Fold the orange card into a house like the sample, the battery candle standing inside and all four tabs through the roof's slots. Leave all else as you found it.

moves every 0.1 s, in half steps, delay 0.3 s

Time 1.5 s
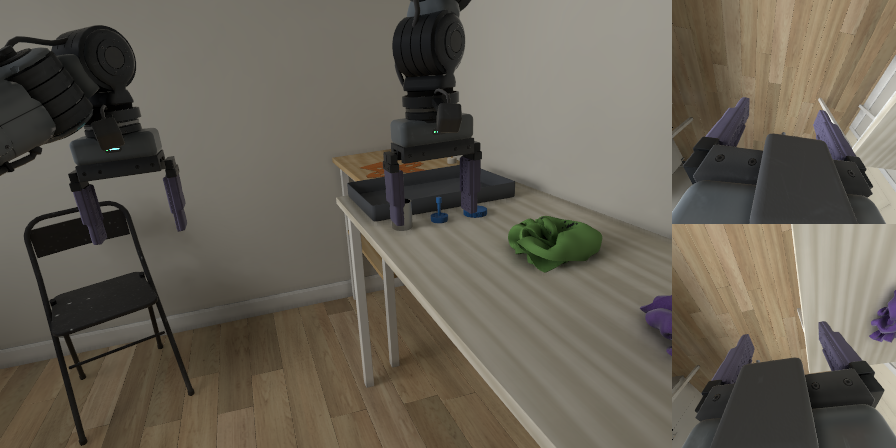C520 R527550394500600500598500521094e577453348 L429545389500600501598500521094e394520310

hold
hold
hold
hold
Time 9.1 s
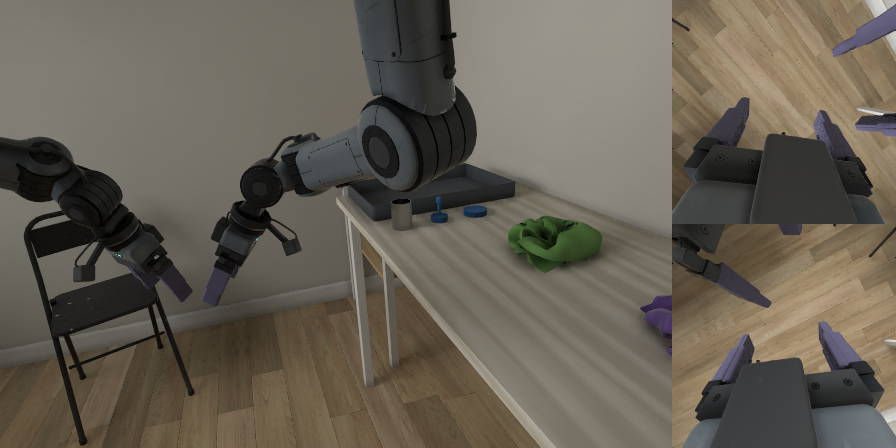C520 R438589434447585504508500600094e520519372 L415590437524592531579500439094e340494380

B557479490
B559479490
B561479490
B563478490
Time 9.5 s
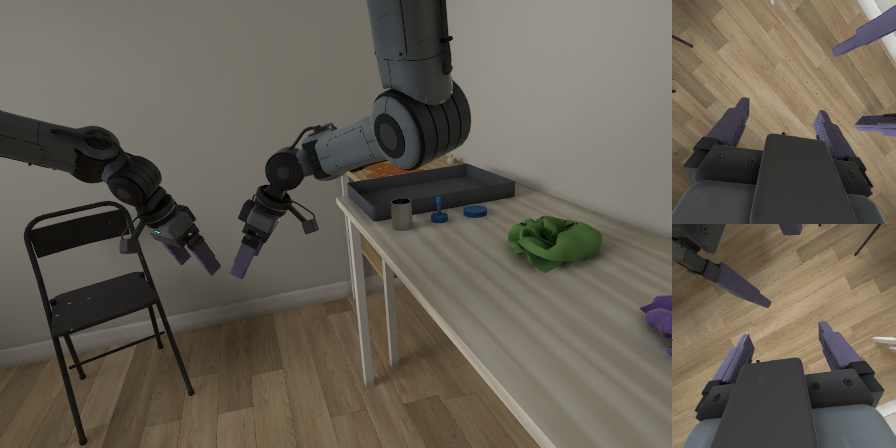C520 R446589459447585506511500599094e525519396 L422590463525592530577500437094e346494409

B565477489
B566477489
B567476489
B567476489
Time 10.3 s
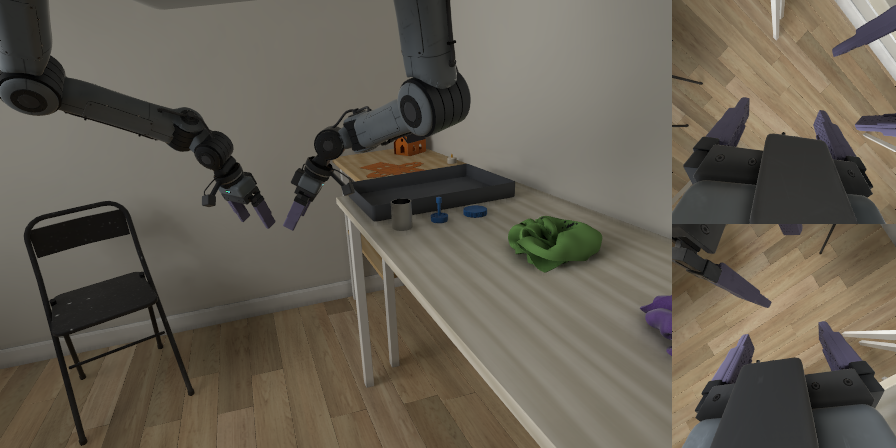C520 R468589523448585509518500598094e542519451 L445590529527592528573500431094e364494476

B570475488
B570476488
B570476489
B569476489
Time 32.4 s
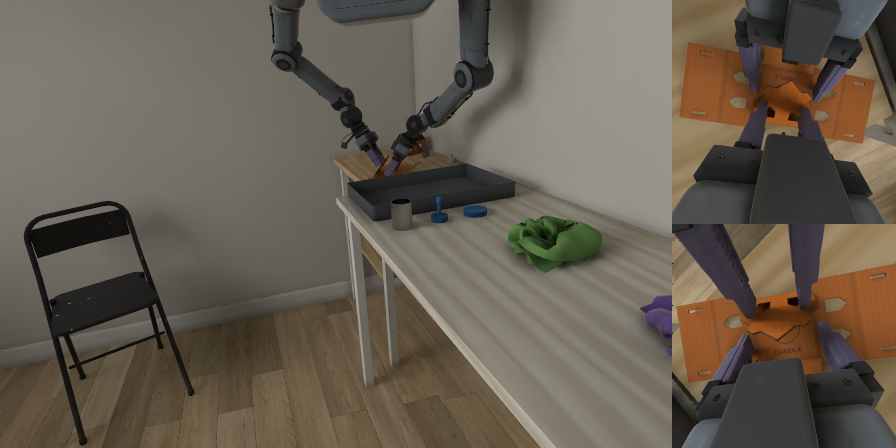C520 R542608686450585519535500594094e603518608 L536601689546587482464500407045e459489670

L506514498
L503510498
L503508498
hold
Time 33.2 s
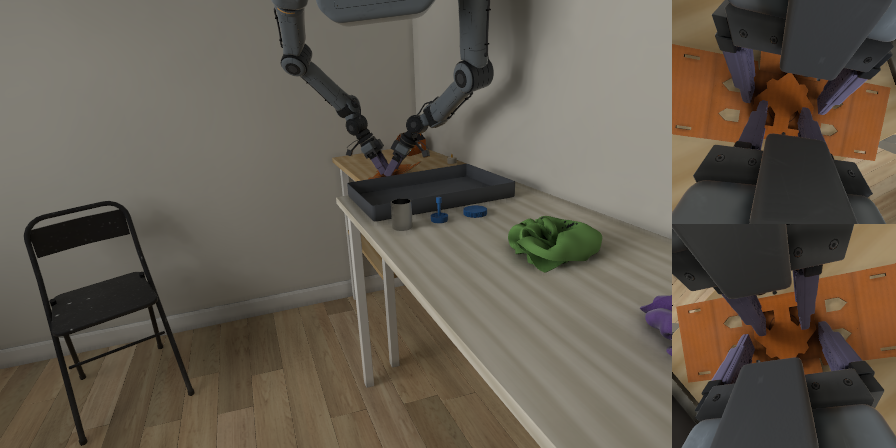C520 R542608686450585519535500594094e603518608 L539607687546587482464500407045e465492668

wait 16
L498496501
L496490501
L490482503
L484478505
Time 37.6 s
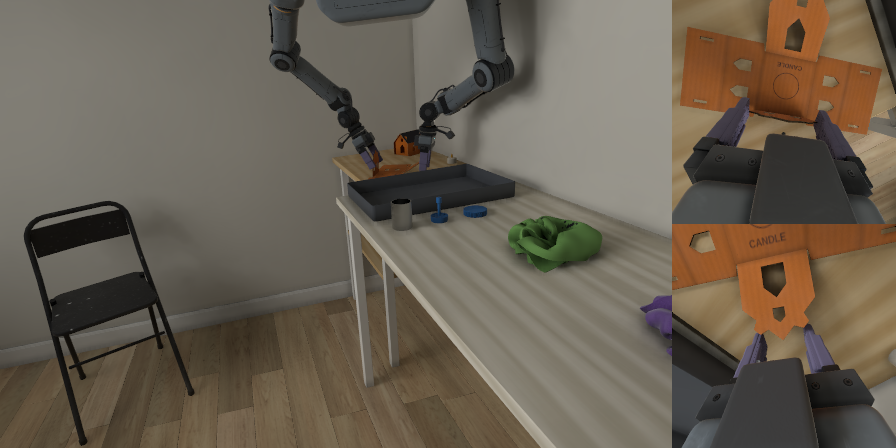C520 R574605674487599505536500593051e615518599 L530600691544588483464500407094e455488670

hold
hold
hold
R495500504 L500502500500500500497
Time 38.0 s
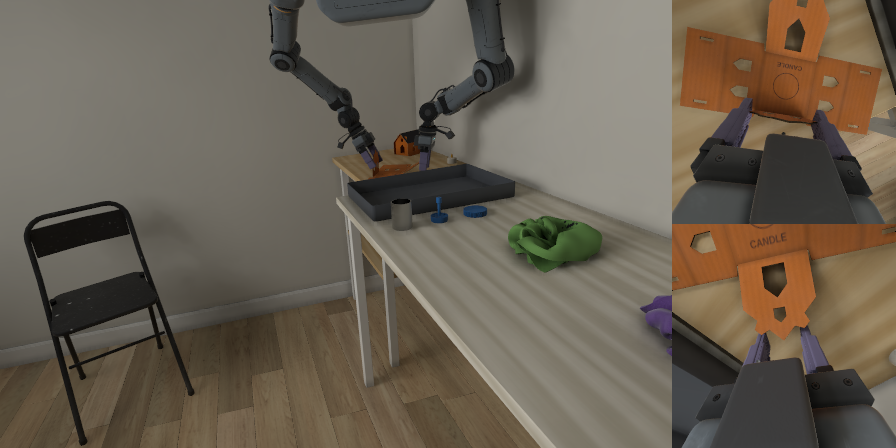C520 R574605674487599505536500593045e615518599 L530600691544588483464500407086e455488670

R491498505 L500504500
R488492504
R488484504
R484476505
R481474508
R475472510
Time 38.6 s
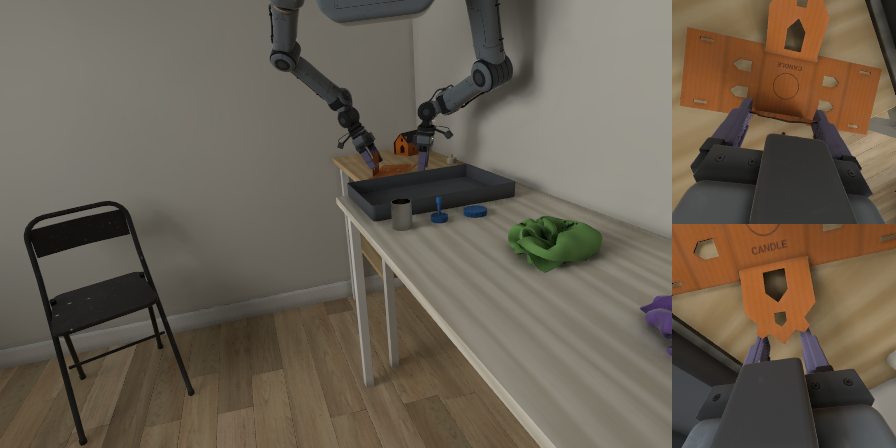C520 R572603675487599505536500593045e613518600 L530600691544588483464500407086e455488670

R467470513
R461474516
R455478518
R451482519
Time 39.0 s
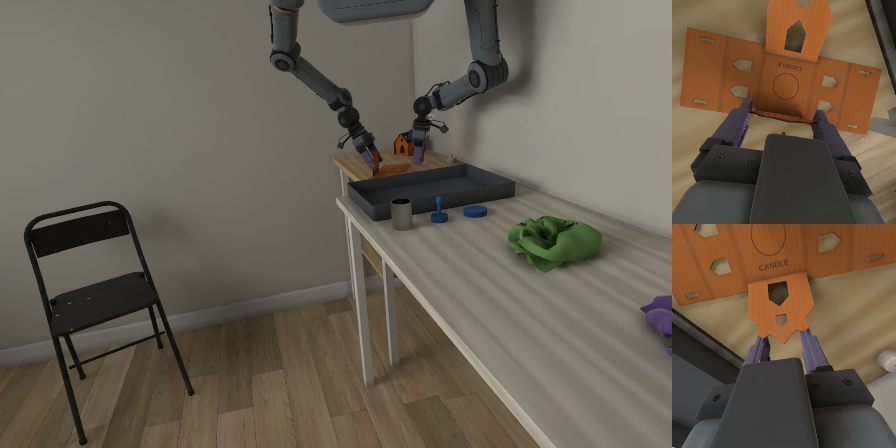C520 R567597677487599505536500593045e609519601 L530600691544588483464500407086e455488670

R449490520501500502500
R451504519503500508500
R455514518506500513500
R461522516505500516500 L497504500499500496500
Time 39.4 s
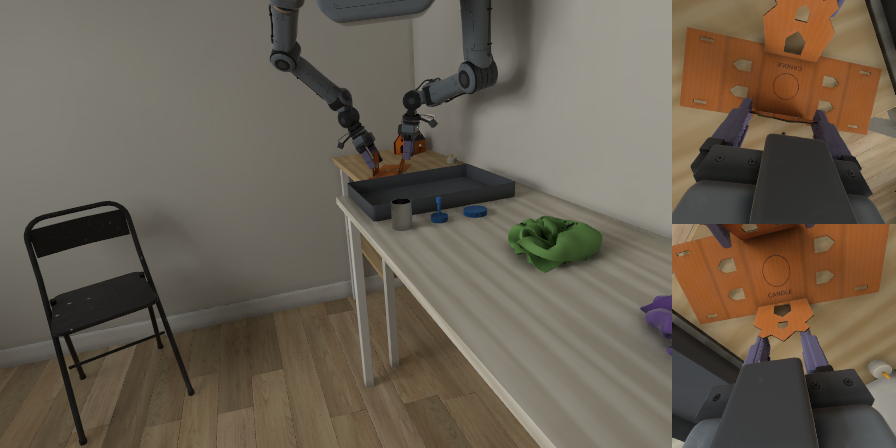C520 R557593680487599505536500593045e603519606 L530600691544588483464500407086e455488670

R466528512507500518500 L496502501498500491500
R470532511508500517500 L493502501493500485500
R476534509506500513500 L491502502491500479500
R483532508503500510500 L490500503493500478500
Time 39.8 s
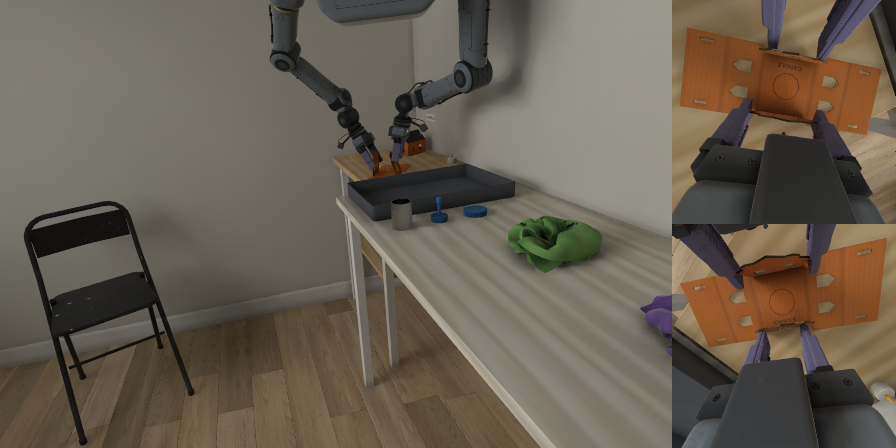C520 R548596684477597509536500593045e602518609 L530600691546587482464500407086e454488669

R485528504 L490500503493500478500
R490522503 L494500502493500482500
R492516503 L496500501496500488500
R497512502 L498500501
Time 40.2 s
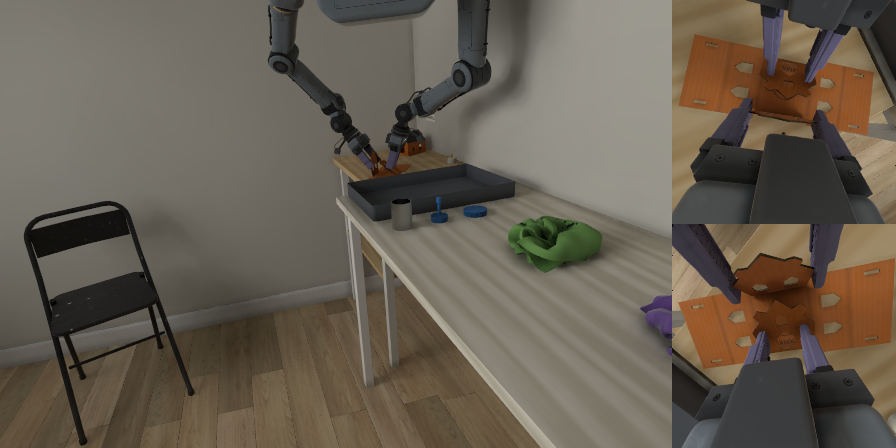C520 R543604686468594512536500593045e601518611 L528600691559578477464500407086e453490667

R497510500
hold
hold
hold
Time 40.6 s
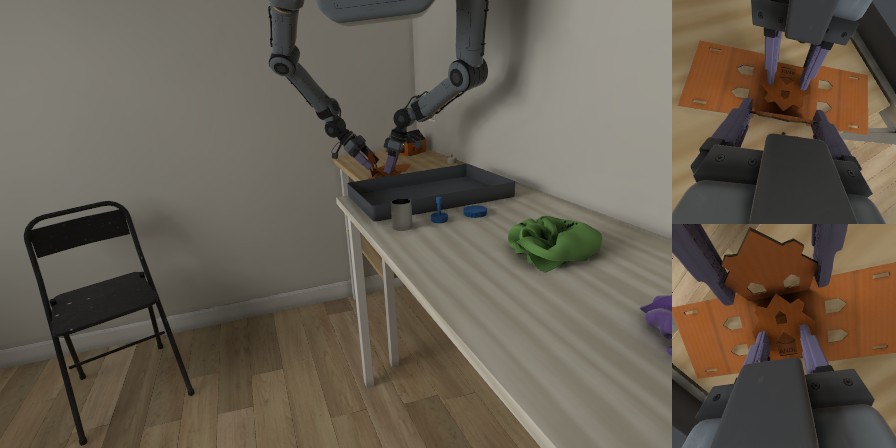C520 R541607687468594512536500593045e600517613 L527600692565572475464500407086e454491667

hold
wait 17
R502496499
R504490499
R510480497
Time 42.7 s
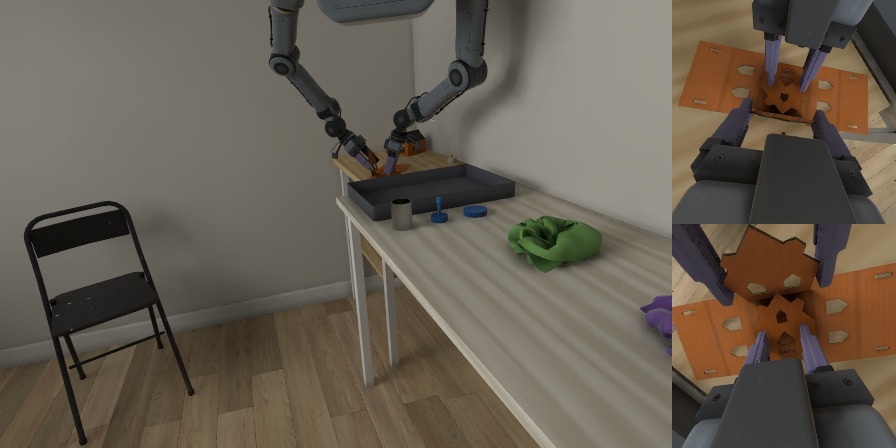C520 R541607687468594512536500593045e600517613 L527600692564572475464500407086e454491667

R516470495
R525466490
R531466488
R539474484 L504500499503500508500
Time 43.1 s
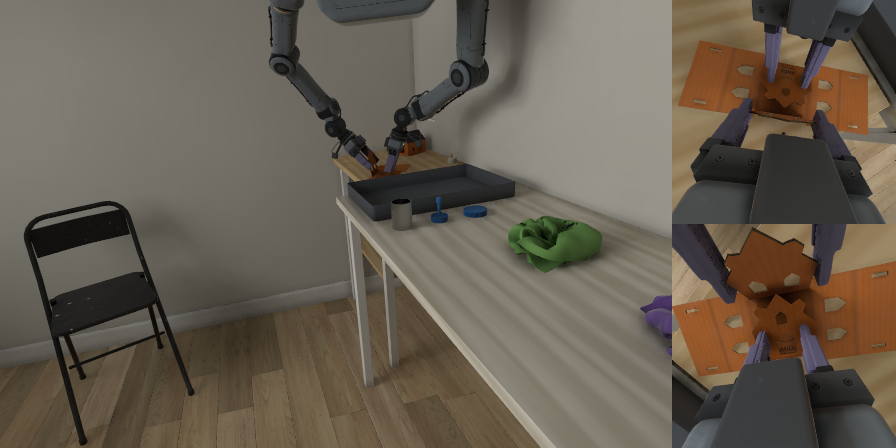C520 R543604686468594512536500593045e602518610 L527600692564572475464500407086e454491667

R542480485 L508502497507500518500
R539490484 L508502497509500524500e497484512
R531494488 L508502497509500524500e501484514
R527494492 L508500497509500521500e506488511
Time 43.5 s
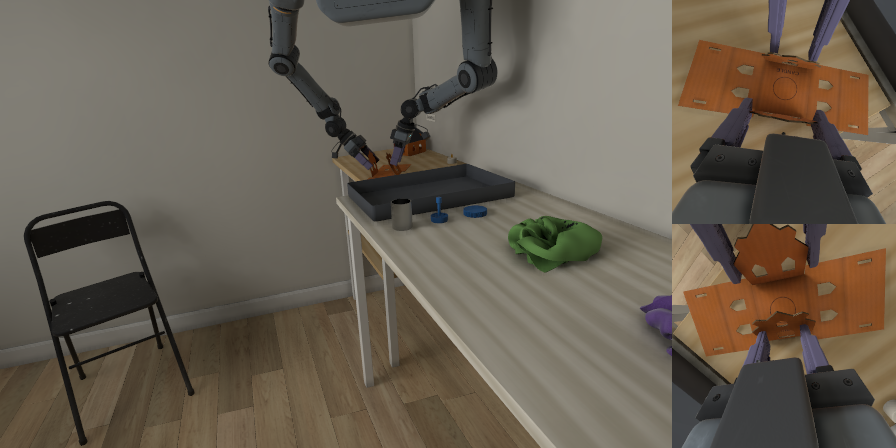C520 R550597683468594512536500593045e607519604 L528600692561575476464500407086e454490667

R526492494500504500517 L506500498509500521500
R533490497501510502500 L503500498509500511500
R541492500501518502500 L502496496510500500500
R539494510503526500500 L495494491518500493500
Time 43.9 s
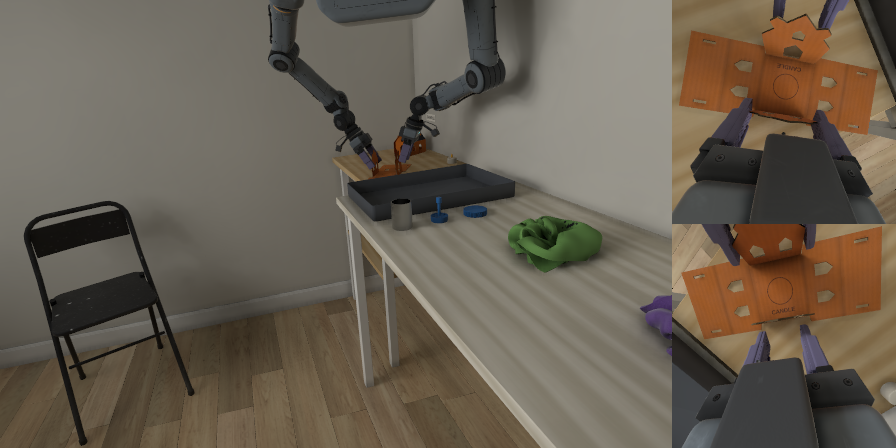C520 R557595681468594512536500593045e611518601 L530600691547586482464500407086e455487670

R533498519503532500500 L494490489527500489500
R533502522503536500500 L494490487531500488500
R533502522503536500500 L496490488533500487500
R533502522503536500500 L496490485533500487500
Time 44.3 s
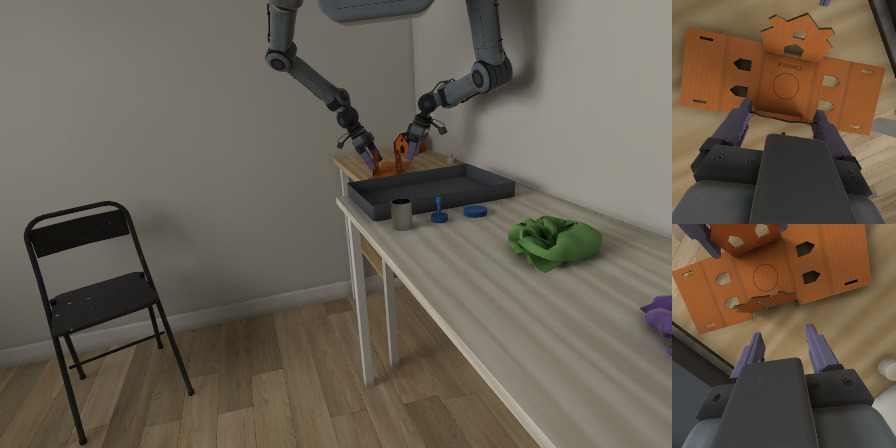C520 R566594682470594519551499586062e613519596 L530599690547588492464511407086e446487667

R531500524503536500500 L495490484533500487500
R532500521503536500500 L495492484533500487500
R533502522503536500500 L493494485533500487500
R534502524503536500500 L493496482533500487500e481518467
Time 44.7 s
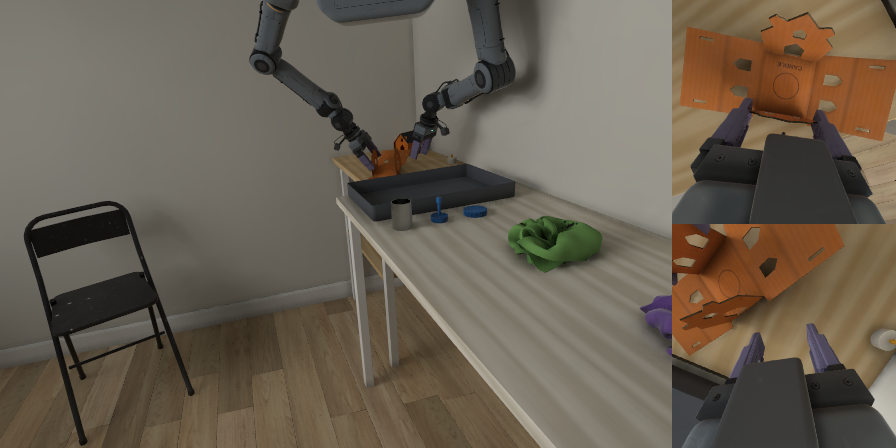C520 R574594688477593529575498566062e614519592 L528596686557581516467540415086e435489659

R533500522503536500500 L492498483533498487500
R535500521503536500500 L495498484533500487500
R535502521503536500500 L493498482533500487500
R535502521503536500500 L495500484533500487500
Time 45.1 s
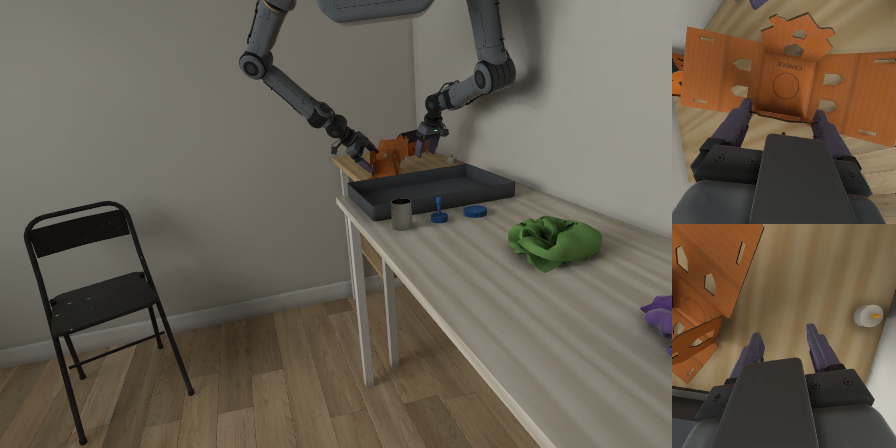C520 R580594692485592535589497546062e613519590 L527595683563570533471560426086e430493651

R533500519504536499500 L496500485530500489500
R535500521504536499500 L497500490521498491500
R535500521503536500500 L495500494513498494500
R533500522504536502500 L499500498508500497500
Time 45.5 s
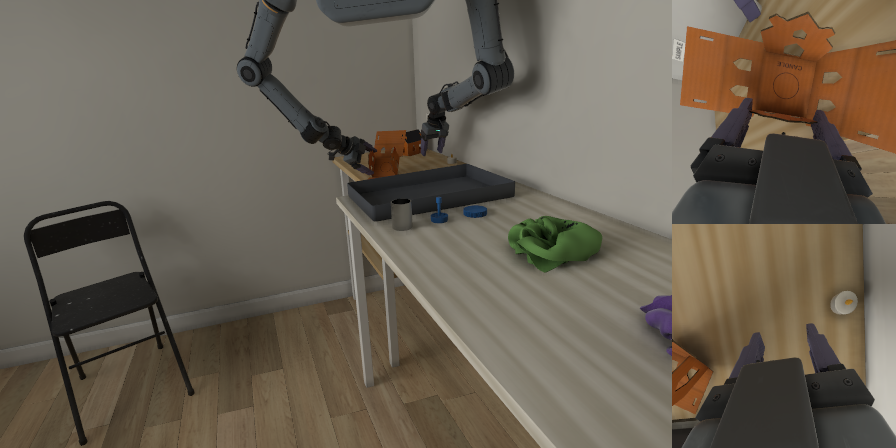C520 R588595697495592540598497519062e612519591 L526595679569554548478579443086e431499643

R533500519503536500500
R535500518503536500500
R533502519503536500500
R533502519503534500500
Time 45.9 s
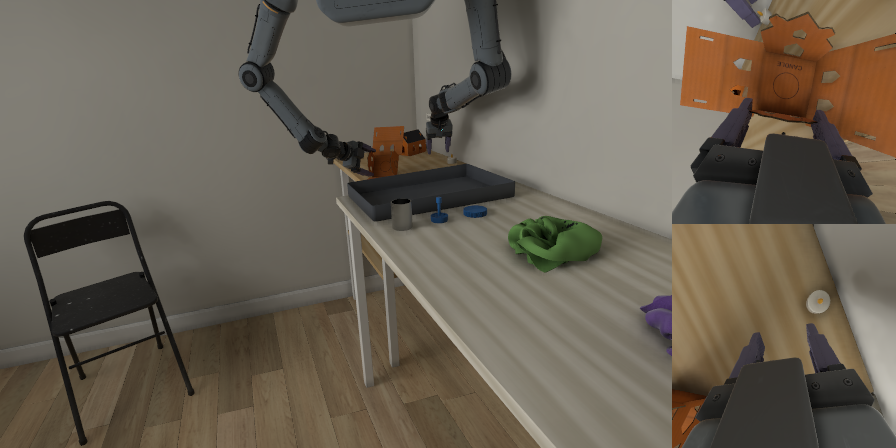C520 R596595701506590542600498491062e610520593 L525595678571547553481585451086e432502640

R533500519503534500500
R534500517503534500500
R531500516503532500500
R522500511502524499500
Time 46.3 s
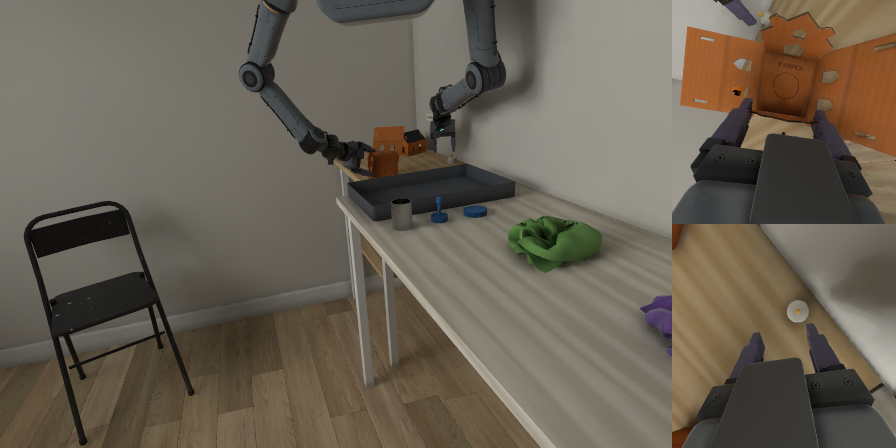C520 R603595706516590541593499465062e607519598 L525595678571547553481585451086e432502640

R513500507502514499500
R507500502500506500500
R503500500500502500500
hold
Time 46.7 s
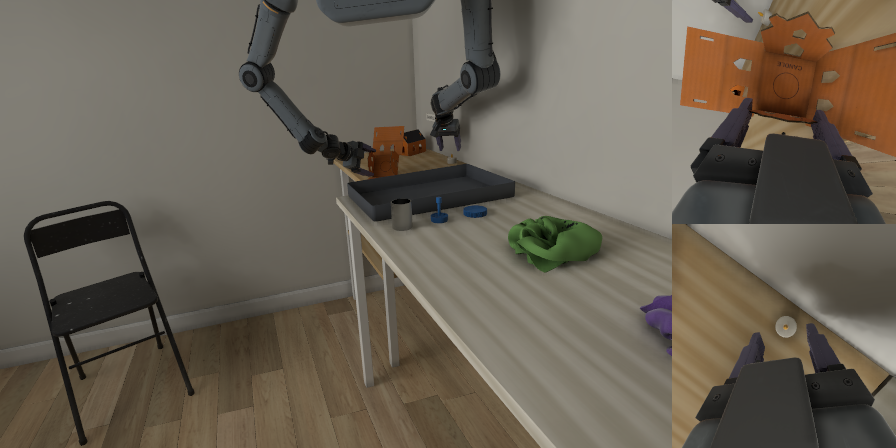C520 R609595709525589538584500446062e606519603 L525595678571547553481585450086e432502640

R500500500
R500502500
R500510500 L500500500497498502500
R500520500 L503500500491494505500
R500532503 L504500502484488505500
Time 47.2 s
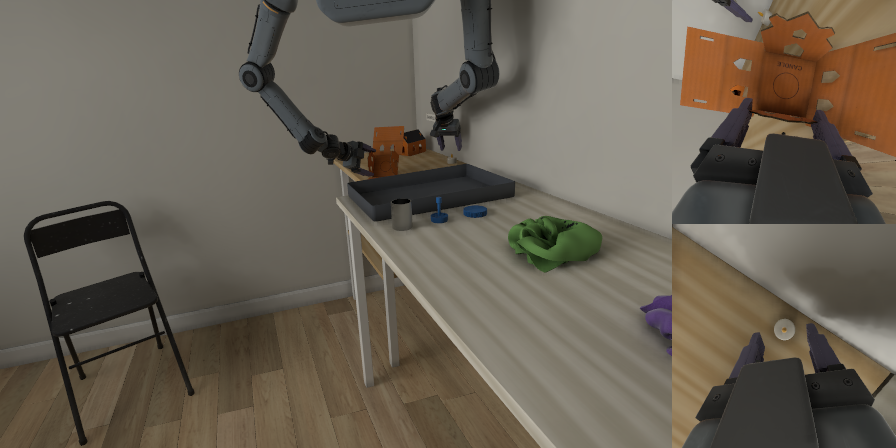C520 R610595709525589538583500444062e606519603 L525595678571547553481585450086e432502640

R500544503 L507498502477482506500
R498542501 L510500503472480507500e498490514
R500532500 L510500503472480507500e501490517
R500520500 L508502504471480505500
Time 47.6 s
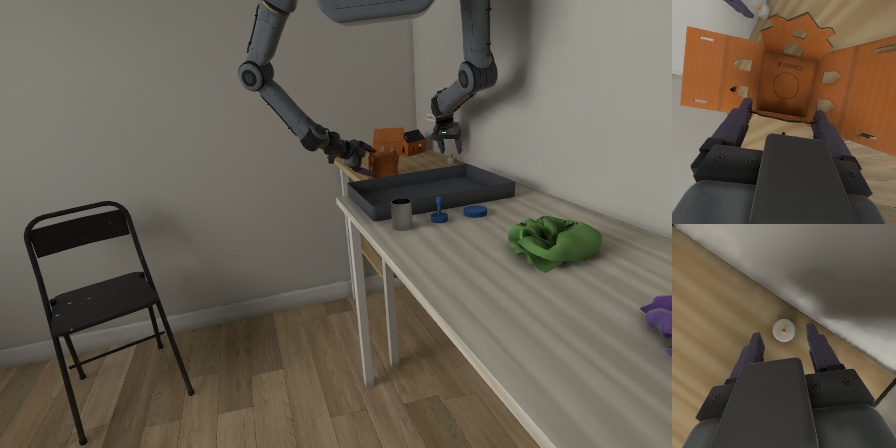C520 R610601709526589538583500444062e604519606 L526595678565554553482579441086e431500641

R500512500500500500470 L505502503470478504500
L504504505470478504500
R500500500 L504504505471480502500
L502504503470480501500
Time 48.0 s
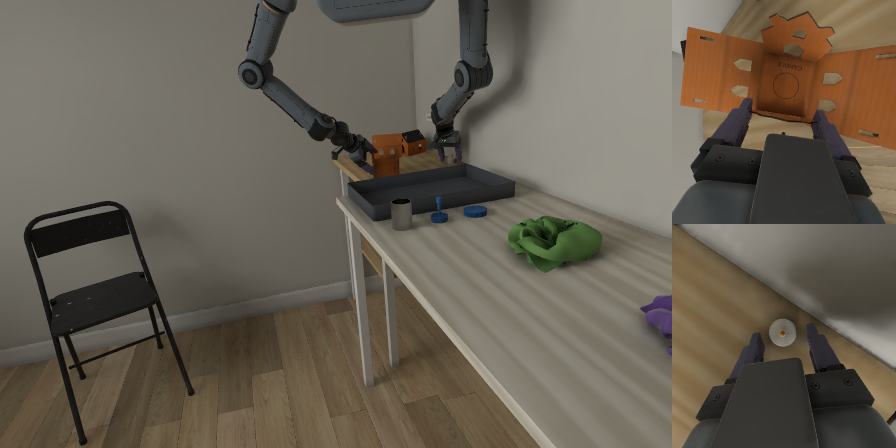C520 R610608709526589538583500444062e602518609 L528595679553570548491561421086e431498644

L502506503470480501500
R500500500500500500493 L502506506470480498500
L501508504472478497500
L500508503471478495500
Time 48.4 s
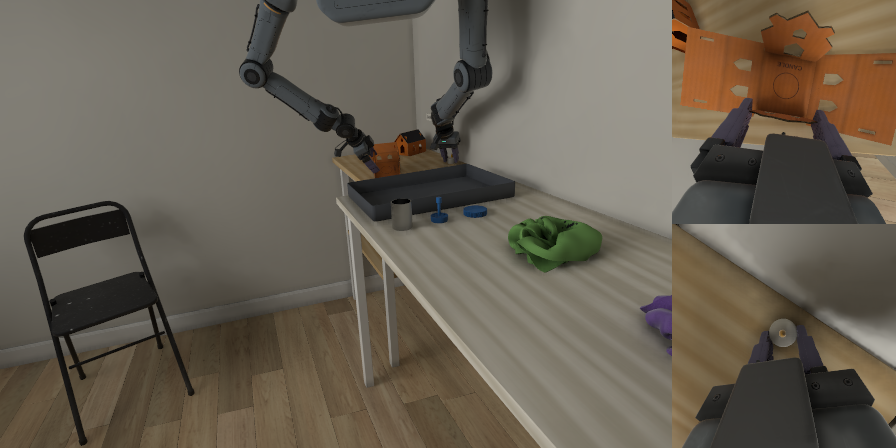C520 R610607709526589538583500444036e602518609 L528596680546579540503543410086e432498646

L500510500469480494500
L498510501469480494500
L498510501471480492500e510500510
R500494500 L498506501473480491500
